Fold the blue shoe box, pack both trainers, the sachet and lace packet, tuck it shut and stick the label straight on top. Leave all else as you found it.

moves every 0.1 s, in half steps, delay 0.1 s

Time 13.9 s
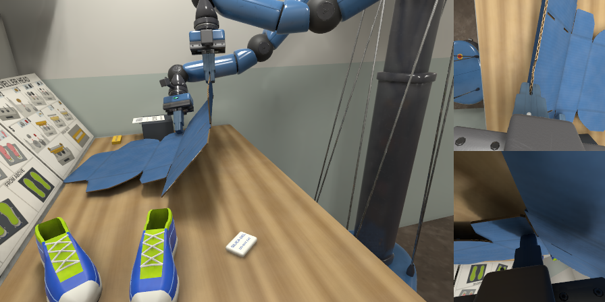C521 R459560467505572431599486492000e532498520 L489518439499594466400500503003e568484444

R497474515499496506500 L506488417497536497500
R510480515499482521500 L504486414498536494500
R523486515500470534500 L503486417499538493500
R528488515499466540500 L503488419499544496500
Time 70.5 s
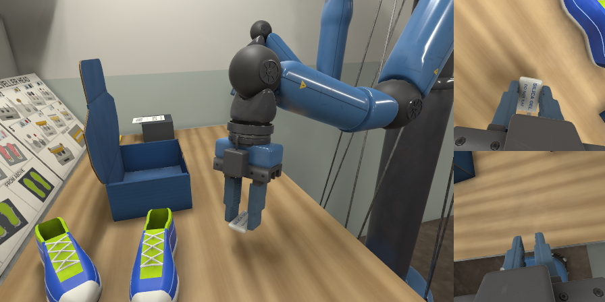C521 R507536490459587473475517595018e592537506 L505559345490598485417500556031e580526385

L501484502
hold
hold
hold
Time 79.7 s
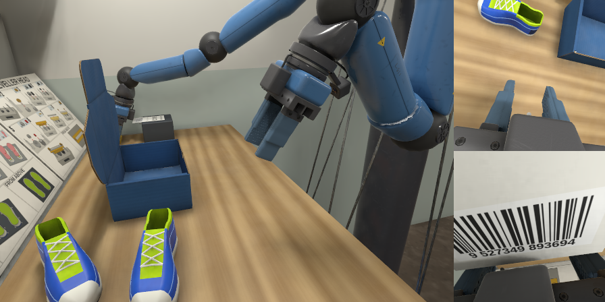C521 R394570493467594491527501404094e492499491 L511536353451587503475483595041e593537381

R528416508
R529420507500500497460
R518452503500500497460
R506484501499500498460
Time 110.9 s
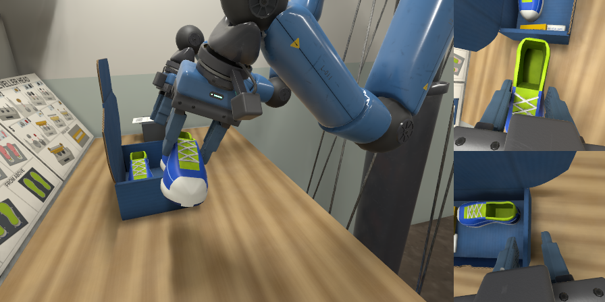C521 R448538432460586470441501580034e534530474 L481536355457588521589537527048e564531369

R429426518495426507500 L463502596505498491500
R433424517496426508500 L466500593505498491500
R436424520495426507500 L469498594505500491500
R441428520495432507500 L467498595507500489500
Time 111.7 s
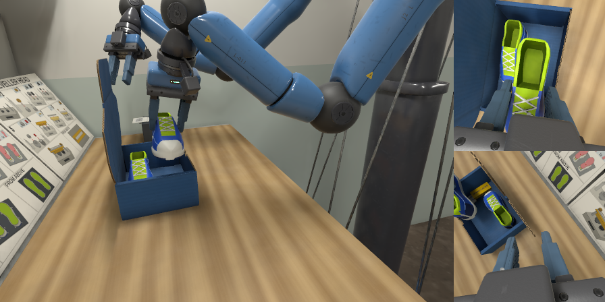C521 R427516438488582444402498517034e502510478 L464537401476593526594516531048e548525382

R502498499 L475530567503500487500
L482552547502500493500
L489568525
L495572509
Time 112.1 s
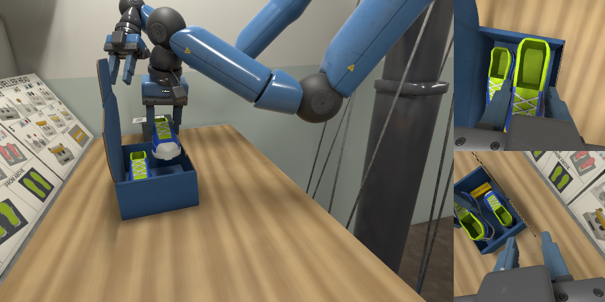C521 R427516438489582444401498517034e502510478 L460547410481594527595511531048e545523386

L498568501
L500558500
L502550499
L502544499
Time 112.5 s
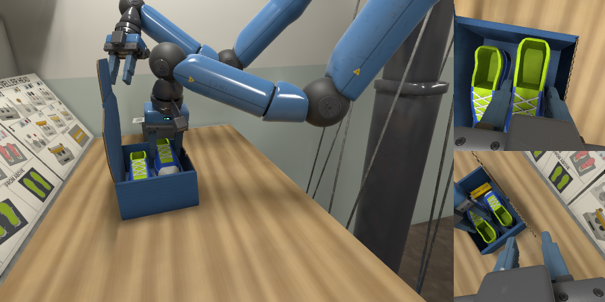C521 R427516438488582444401498517034e502510478 L460561410480594527595511531048e548525386

L500526500
hold
hold
R526534509497500503511 L500500500500500500510
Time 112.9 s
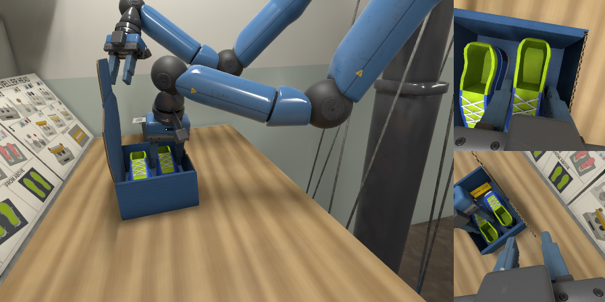C521 R427516438488582444401498517034e502510478 L460564410480594527594511531048e549525386

R551568520494500502500 L500494500500500500506
R562580524493500501500 L502464499
R559574524491500502500 L503428497
R541552518488500502500 L508412488501498502500
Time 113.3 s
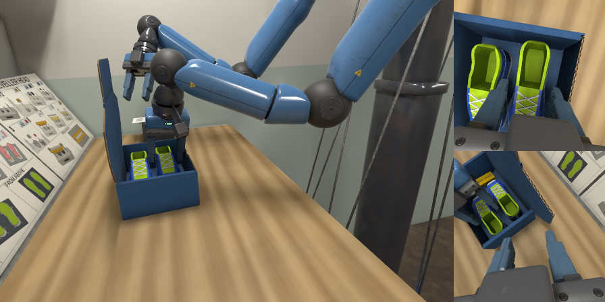C521 R439532443487579440402497517045e518523482 L460557410480594527594511531054e548524386

R518522509486500502500 L513414471504496502500
R481476495488500502500 L521446441508492504500
R450438484493498501500 L528480412512488505500
R437420477493498501500 L532498398514484504500
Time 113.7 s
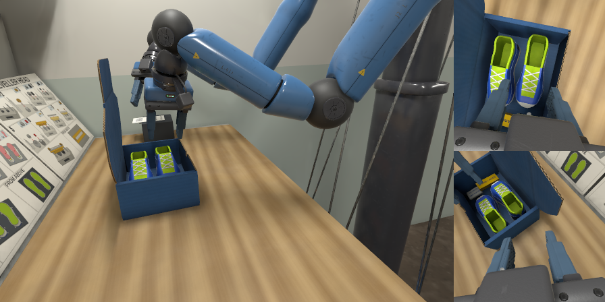C521 R436528443486573433402497517045e515522484 L464544398475592531592513537054e550526381

R442424478493500501500 L532502398514484504500
R466452487 L532500401514486507500
R490484498 L531498403514486507500
L531496403512484505500
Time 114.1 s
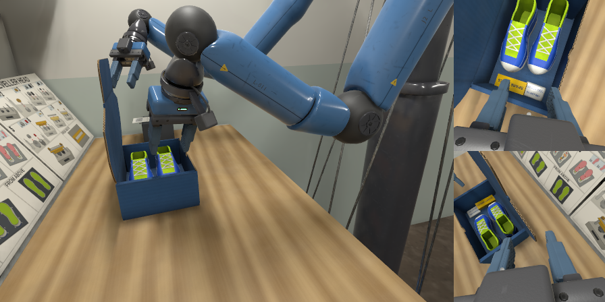C521 R428518439486571431402498517045e506515483 L471544375467586538586512549054e559530372

L526492403512482505500
L505472410516482507500
L480450423518482509500
L455430446516484507500
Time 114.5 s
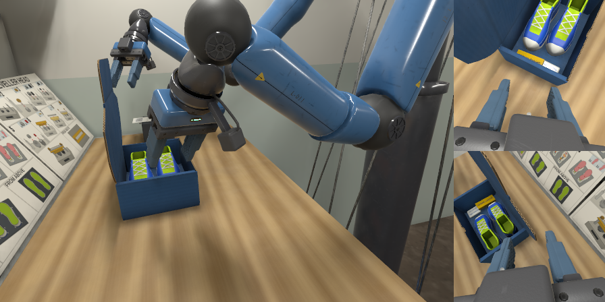C521 R428518440486571431402497517045e506515483 L472538356456579543578510562054e560529364

L441418466517484504500
L437414477517484504500
R501498502 L441420482515486506500
L463448490509492505500
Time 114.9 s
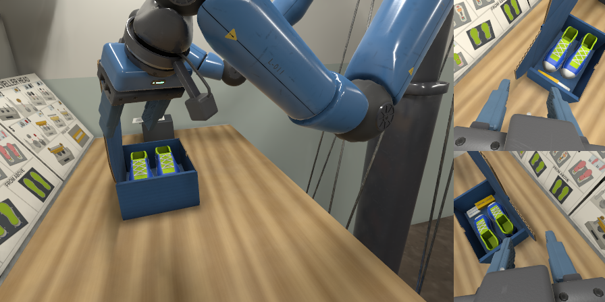C521 R428518440486571431402497517045e506515483 L459520350449572547570504571054e548520355

hold
hold
hold
hold
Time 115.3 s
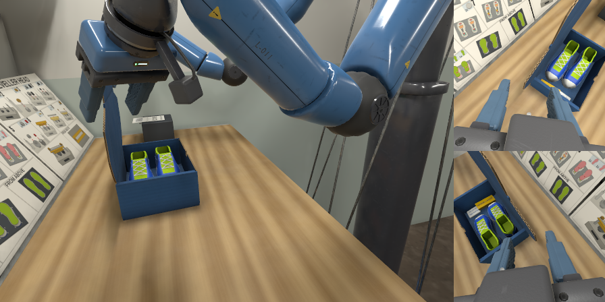C521 R428518440486571431402497517045e506515483 L457518349447570547569504572054e547519355

hold
R497512487504500499500 L491512508496500495491
R495526475512500498500 L480526517492500491500
R493530472514500498500 L478530521490500491500
R493528472514500498500 L478528521490500491500
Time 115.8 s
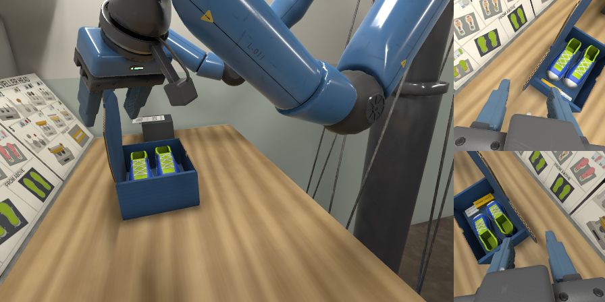C521 R427522436487575435401497517045e506514480 L455521352450574545570503572054e544519357

R494528471513502497500 L480528519491498489500
R497526474513502497500 L481526518492498491500
R498516486 L489514512493500495500
L497504503
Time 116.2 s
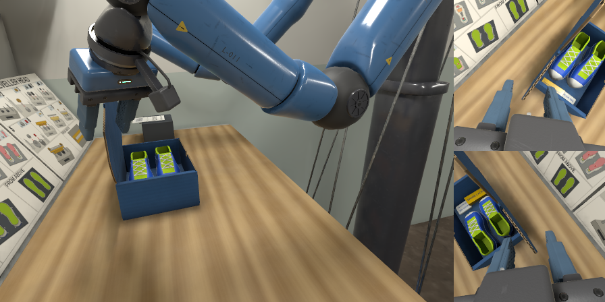C521 R426528430488581443402498517045e505513476 L450527356456581539569503572045e541517360

hold
hold
R508500501501500502460 L507500505501498502460
R514500501500502503460 L512500508500498503460
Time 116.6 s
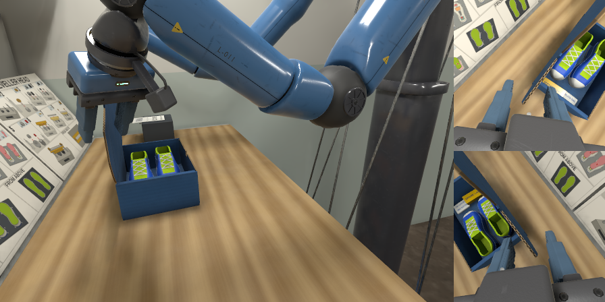C521 R426528430488581443402497518045e506513476 L450528356456581539569504572045e542518360

R517500502498502501460 L515500508500498503460
R517500502498502501500 L515498508
R517500502500502503462 L516500510500498503500
R518500500500502503500 L515500508500498503467
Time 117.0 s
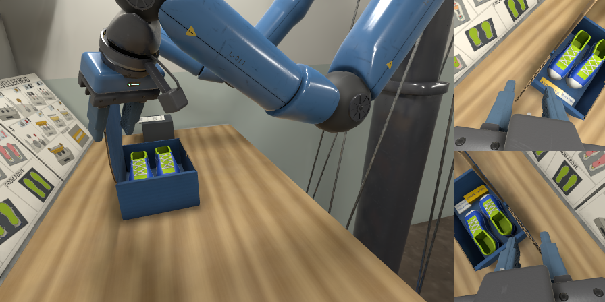C521 R429528431485580443402496519017e509517476 L453528358454580538568505573026e545521362

R518500500498502501500 L515502508498498501500
R515504503498506501500 L512502508498494501500
R516502500498524501500 L512500511501476502500
R516502494499542498500 L511500517503458500500
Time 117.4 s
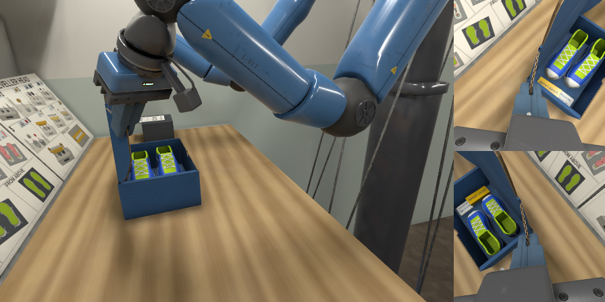C521 R433528431482579442403495523002e515521476 L456528360451580535565506576003e550524365

R519502492497548500500 L511500517504452502500
R521502491497548500500 L510500518503452503500
R519502489497548500500 L507500520503452503500
R517502486497548500500 L505502522503452503500
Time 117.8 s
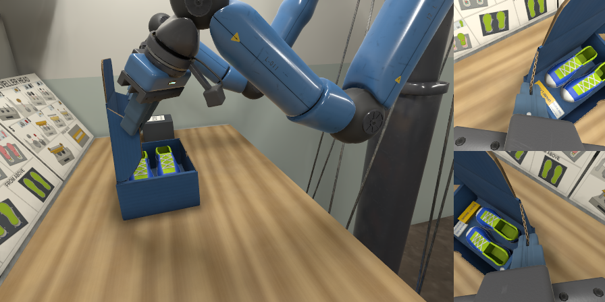C521 R438528429462578451418496557002e526527474 L459528364440578517533505594002e558529372

R517502486497548500500 L505502522503452503500
R517502486496548501500 L505502522504452505500
R516504484494546502500 L504502520504454505500
R514504483494546502500 L502504522504454507500
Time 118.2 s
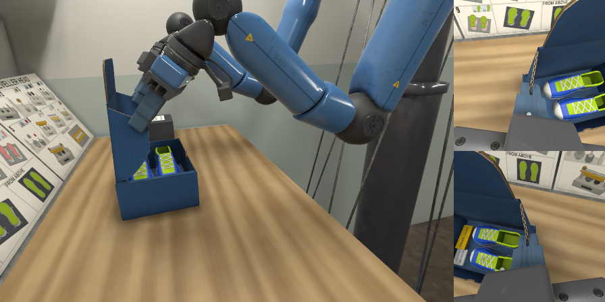C521 R441529426445576466445497584002e535530471 L460529369435576495495503600002e562531379

R514506483493544504500 L502504522504454507500
R518508485491540508500 L505508522503458513500
R525518495488526520500 L517516517498474523500
R532526504486510533500 L530526514491490533500
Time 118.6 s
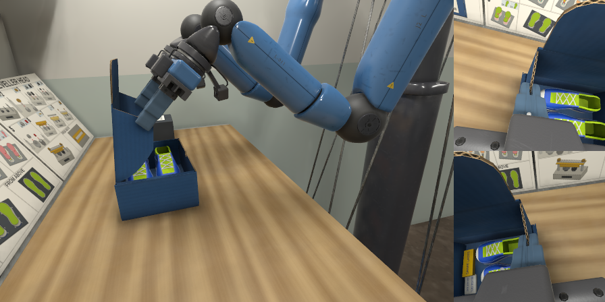C521 R445530423431570482475501597002e544533471 L461530373433570474463499593002e569534384

R535532510487500537500 L536532512488500539500
R533536512488498539500 L533536509488502539500
R529538513488498539500 L528538508485502538500
R525540511488498539500 L525538505485502538500
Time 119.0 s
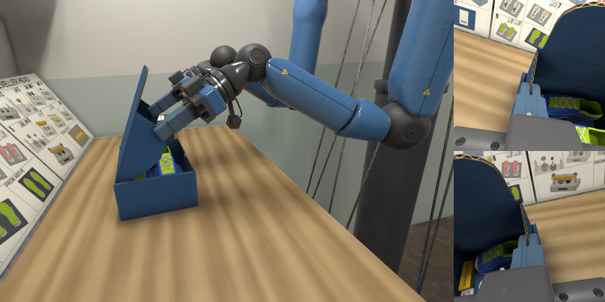C521 R452537425413544477476503597002e565537485 L468537375416543468462496593002e594537381

R518538509490498535500 L521536503487502534500
R516534507492498530500 L517534502489502530500
R515530506494498524500 L513528503491502523500
R510518502496498511500 L507516502496500511500
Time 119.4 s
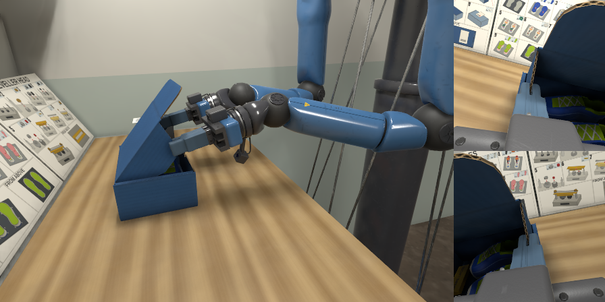C521 R456544426405517473473503596002e574536492 L472544376407516467466496594002e605536379

hold
L500502500
hold
R500504500500500500511
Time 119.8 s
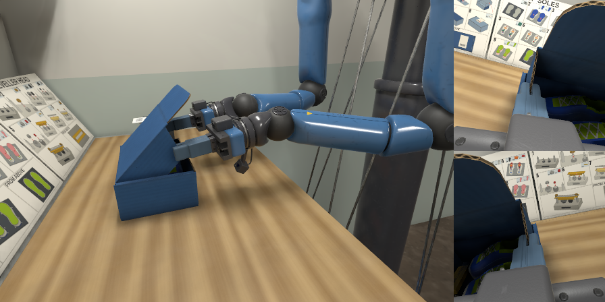C521 R456545427405514472473504596002e575536492 L473545377407513466466496594002e605536379

hold
hold
hold
R515496506
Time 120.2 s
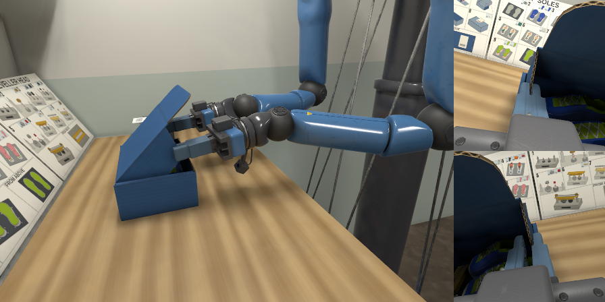C521 R456546426405514472473504596013e575536492 L473545377407513466466496594002e605536379

R550486516500498497500
R572470524501498494500
R564444527502496490500
R546424521503494485500
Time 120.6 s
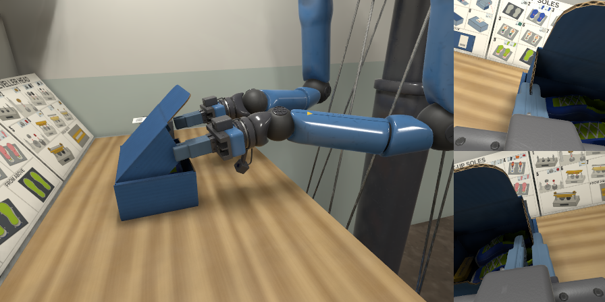C521 R468541430406517471472504596013e584534501 L473545377407513467466496594002e605536379

R532414507503492482500
R521414488505490481500
R511412470505490481500
R503420451505488481500
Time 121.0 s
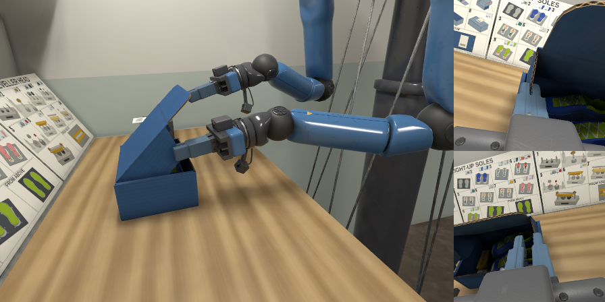C521 R475522431411531466466506594013e580535498 L473545377407513466466496594002e605536379

R496438433505488481500
R487458419505490481500
R484484409506490479500
R485506413506490482500
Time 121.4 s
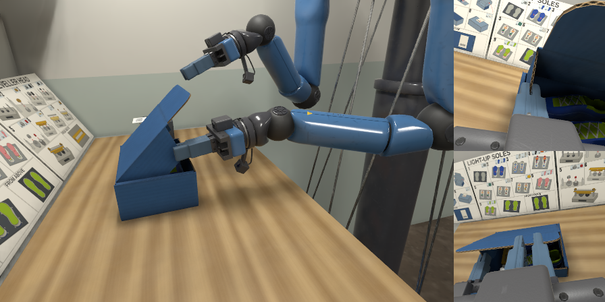C521 R473510415420545460459508591013e560537479 L473545377407513466466496594002e605536379

R493522433504492486500
R504536458502494490500
R514546483
R517550502498500501500
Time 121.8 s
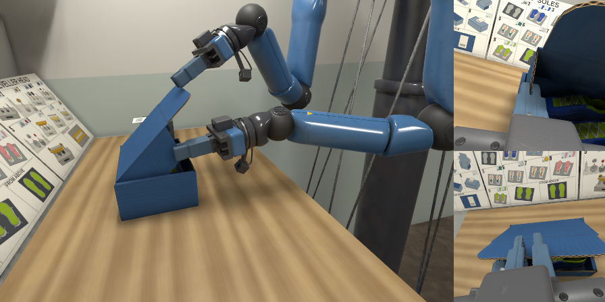C521 R473516402427553458455509589013e557536475 L473545377407513467466496594002e605536379

R514554507496500508500
R505558503495498512500
R498558501493498516500
R497550500494498515500
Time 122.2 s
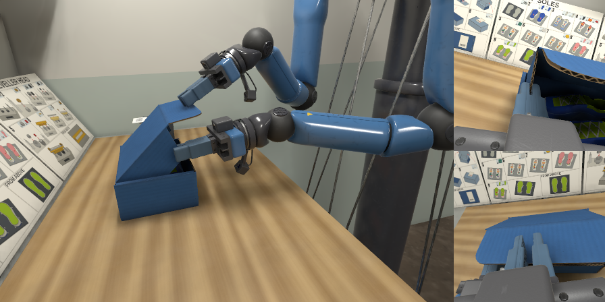C521 R475527402423546456454509589013e566537485 L473546377407513466466496594002e605536379

R497530500498498507500
hold
hold
R508506504 L497500500502500499511
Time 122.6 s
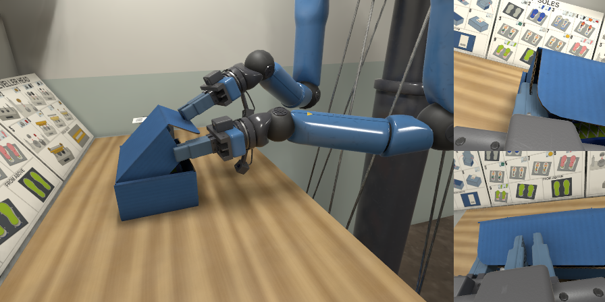C521 R474532402421541454453508588013e567537487 L473545377407513466466496594002e605536379

R514506507502500496500
R518506509502502493500
R515506508502502493500 L506498501
R509504505 L537492503503502497500
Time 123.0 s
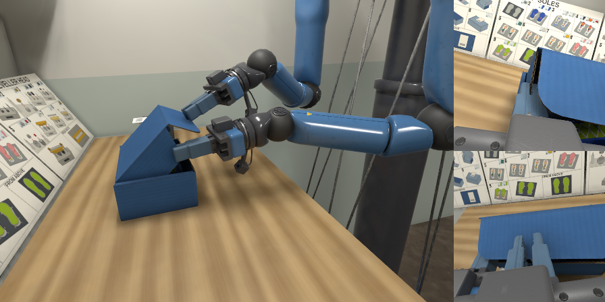C521 R477533403422543455454508588013e568537488 L473545377407513467466496594006e606536379

L564490504506504495500
L544492487509506492500
L505494465512510490500
L486494455514510488500
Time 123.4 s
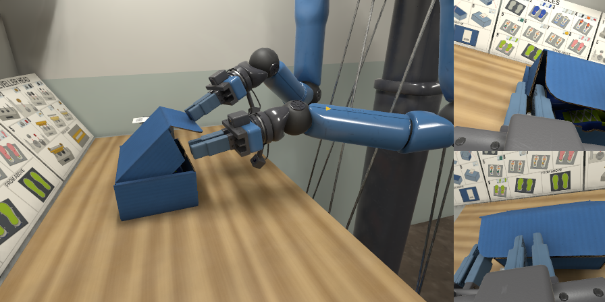C521 R478533403422544455454508588013e569537489 L481543375406519471469492595013e615535378

L478494455515510490500
L471498462517510489500
L465498467518512485500
L462498470519512482500
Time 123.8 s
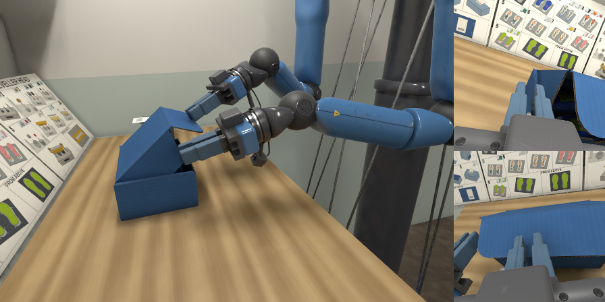C521 R478533404422544455454508588013e569537489 L476543365407530481475483595013e608536383

L445502475522516479500
L424506480527520473500
L411506483531520469500
L408506486533520467500
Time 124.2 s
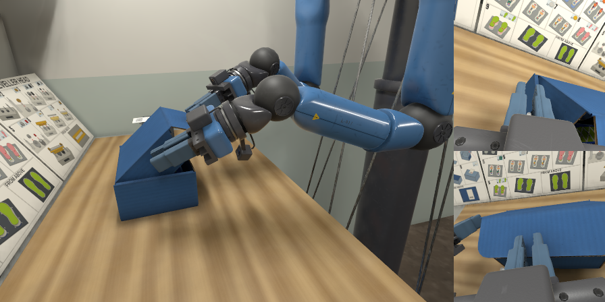C521 R478533404422544455454508588013e569537489 L462543360412548501484469594013e583536378

L409506490533522465500
L411508496533522462500
L424516519532522460500
L443528550531522459500
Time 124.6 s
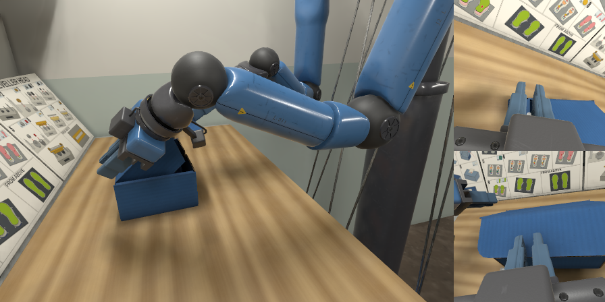C521 R478533404422544455454508588013e569537489 L442545359431566529487450585013e552526367

L461538575526520460500
L476542587523518462500
L485542585520516468500
L487538576517514470500
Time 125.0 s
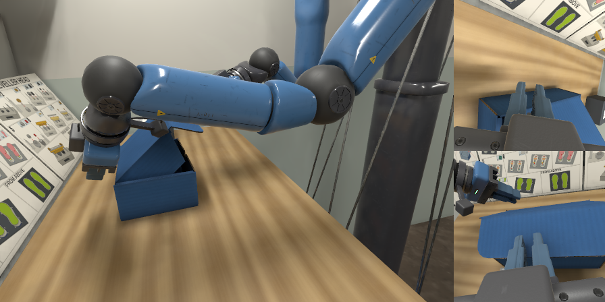C521 R478533404422544455454508588013e568537489 L434554375458575552483438576013e534513366

L491532567514514473500
L501524554512510480500
L512518539508506485500
L512510521
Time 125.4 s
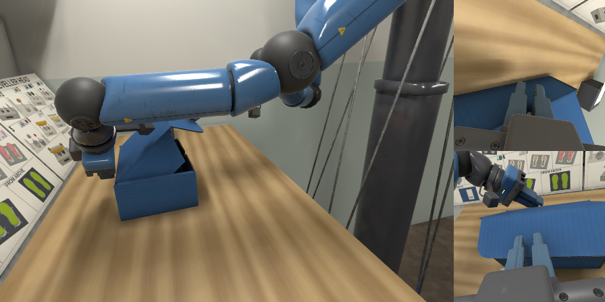C521 R478533404422544455454508588013e569537489 L433560389477575562478433571013e524503368

L505502506
hold
hold
R499514498498500504500
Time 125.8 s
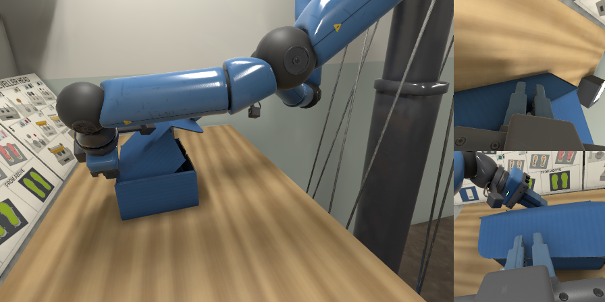C521 R478533404422544455454508588013e569537489 L434560391479574563477433571013e524503368

R497528497497500505500
R495532497498498507500
R492530496496498508500
R488530495496498508500
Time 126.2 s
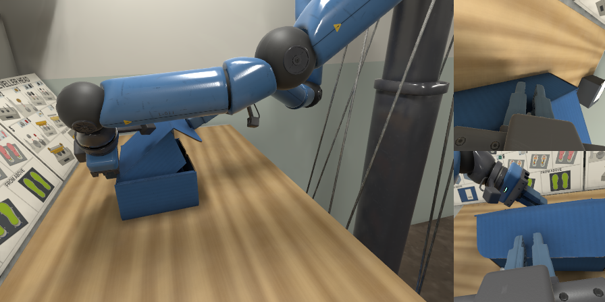C521 R477539403420539454453507588013e571537491 L434560391479575563477433571013e524503368

R485528494496500508500
R481524493496500508500
R477518491496498511500
R474514491496498511500
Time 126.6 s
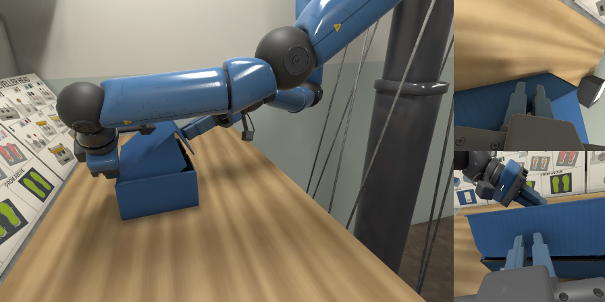C521 R472545402417531453452506588013e571537491 L434560391479575563477433571014e524503368

R477512491496498508500
R488516495
R499524498498500501500
R503528500 L504502502502500499500
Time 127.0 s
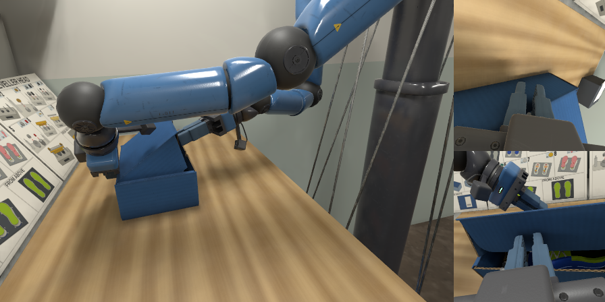C521 R470547401416527452452505587013e570537490 L434560391479575563477433571013e524502368

R506528501
R506526501
R506524501
R503516500
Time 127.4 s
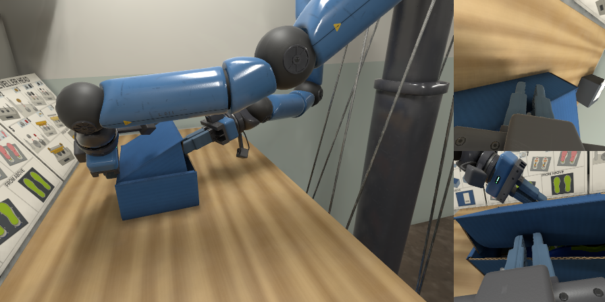C521 R472553401416527452452505587013e571537492 L434560391479574564477433571013e524502368

hold
hold
L503460487498500501500
L508420475498500504500
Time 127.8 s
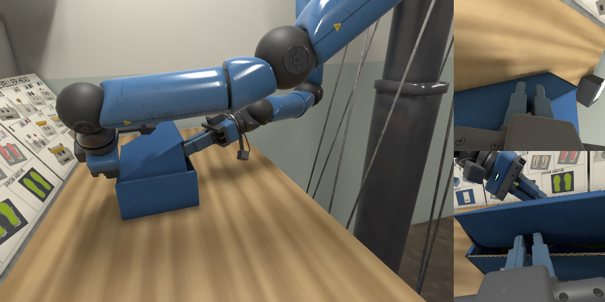C521 R472553401416527452452506587013e571537492 L434557390479574564478433571013e524503368

L524424485496498511500
L542452504494500515500
L551462515493500516500
L561460520491500520500
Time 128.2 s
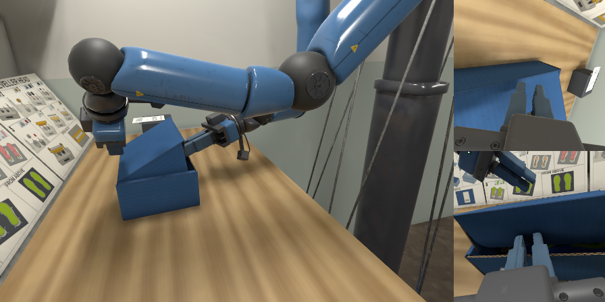C521 R472553401416527452452506587013e571537492 L442544389471575560484434574013e536515370

L573456525491500523500
L584466529492500522500
L590482529494500515500
R511498504 L569512523498500507500
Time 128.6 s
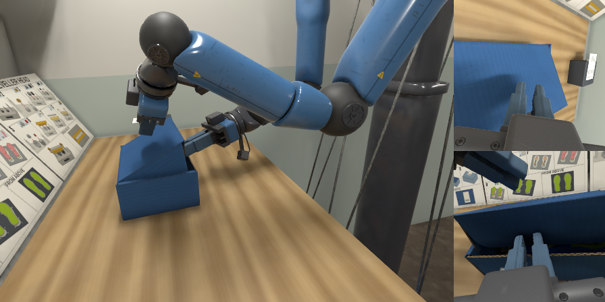C521 R472553401416527452452506587013e571537491 L460536395460573555494438578013e555528375

R525492508 L537544513500500503500
R533488512 L515554506
R533484512 L510554502
R533486512 L506546501
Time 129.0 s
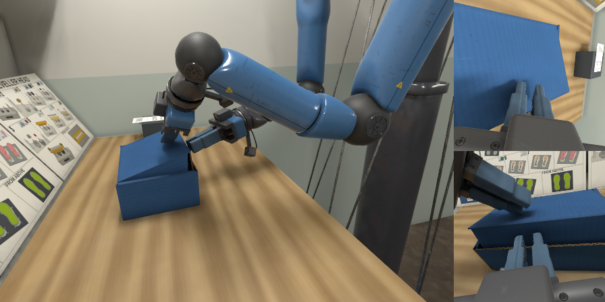C521 R478551404417528452452506587013e574536496 L465546397459572555495438578013e563532377

R533484512 L503540500
R525488508 L500532497
L500528497
L499522498
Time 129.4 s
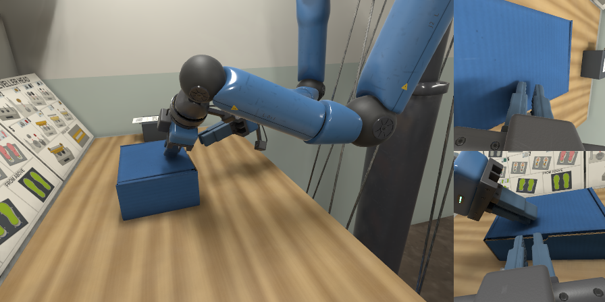C521 R484548405417528452452506587013e576535501 L466552397458572555495437578011e566532377

hold
hold
hold
hold
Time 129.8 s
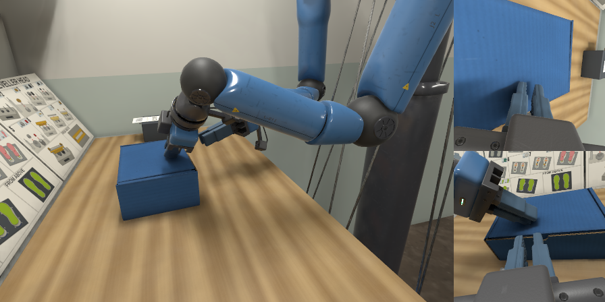C521 R484548405417527452452506587013e576535500 L466552397458572556495437578011e566532377

hold
hold
R495502497
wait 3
R485478520512508495517 L500478500
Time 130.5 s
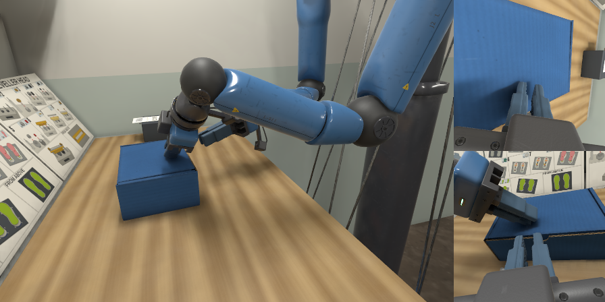C521 R484548405417527452452506587013e576535500 L466552397458572556495437578011e566533377

R472458544522518492500 L502440496
R452470561531524487500 L512420483
R435492572540530482500 L528424469
R426498577543534483500 L539432460
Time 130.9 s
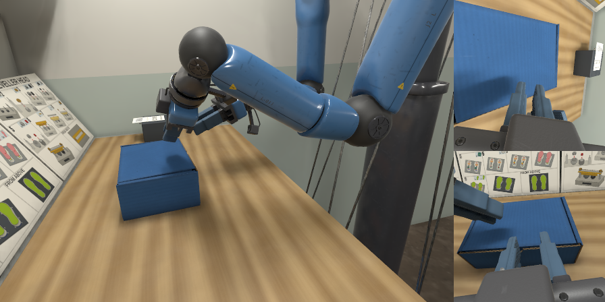C521 R473543418414544475467489594030e572537493 L469538394458573555494438578013e563532375

R425498578543536483500 L544440453
R423500580544536481500 L544442450
R422498581544536481500 L543442449501500502500
R424496581546536483500 L544444450504496507500
